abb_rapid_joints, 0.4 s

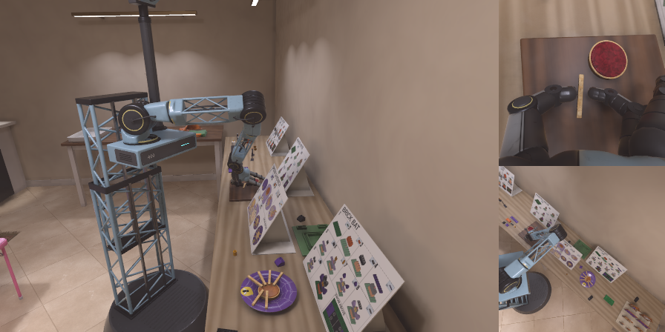R joints -29 83 42 115 14 -28 -8, 198 625 23, -15 57 -81, 91 40 12, 17, tips 0 -20 156, 30 125 157, 0 20 160, -30 125 157. Torso joints 719. Base. Camera 1153 -839 792, -50 80 -34, 85 52 -2
MoveAbsJ [-29.5,82.8,41.5,115.0,14.1,-28.5,-8.0], vmax, fine, tool0;
g_MoveTo 17.2;
Set_thumb [0.0,-20.4,155.9];
Set_index [30.3,124.8,156.5];
Set_middle [0.0,20.1,160.4];
Set_ring [-30.3,124.7,157.0];
Set_torso [719.4];
Set_base [0.0,0.0,0.0];

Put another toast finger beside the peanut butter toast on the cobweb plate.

MoveAbsJ [-29.5,82.9,41.4,114.9,14.0,-28.8,-8.0], vmax, fine, tool0;
g_MoveTo 12.3;
Set_thumb [0.0,-18.7,158.4];
Set_index [30.3,123.9,157.1];
Set_middle [0.0,15.6,160.4];
Set_ring [-30.3,124.8,157.2];
Set_base [0.1,0.0,0.0];
